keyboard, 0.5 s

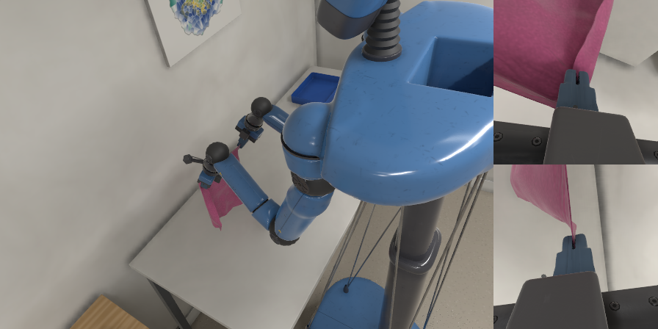R -179 962 1160, -47 86 20, -72 -51 48, 2. L -313 965 958, -41 87 28, -40 10 -91, 2. Base. Camera 2086, -11 68 73, 99 16 0

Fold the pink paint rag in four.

R> x2 L> x2
